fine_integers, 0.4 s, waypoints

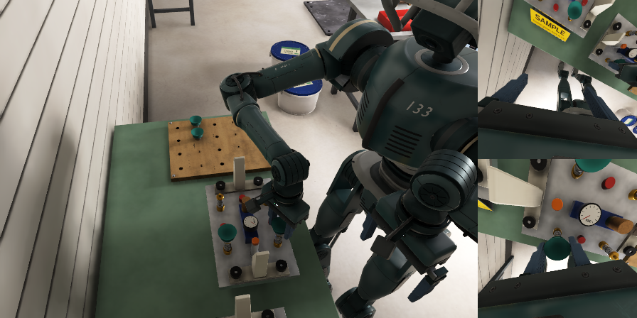R 364 12 149, 0 0 -100, 27 -96 0, 44. L 315 259 353, 0 0 -100, 0 -100 0, 110. Base. Camera 675 425 902, -30 -63 -72, -91 41 2
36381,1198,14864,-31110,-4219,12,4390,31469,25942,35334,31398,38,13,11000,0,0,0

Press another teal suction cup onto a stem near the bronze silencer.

36332,1101,14662,-31145,-4098,109,5490,31446,25944,35327,31399,28,3,11000,31,44,2
